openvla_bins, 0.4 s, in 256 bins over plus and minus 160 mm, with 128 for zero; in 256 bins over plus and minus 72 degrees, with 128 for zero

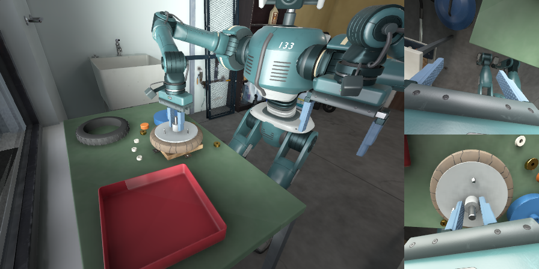R -89 -33 689, -3 85 52, -78 -35 52, 32. L 277 5 429, -1 86 52, -64 -41 65, 110. Base. Camera 412, 3 -86 -52

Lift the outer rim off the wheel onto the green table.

128 128 128 128 128 128 45 128 128 128 128 128 128 255 128 128 128
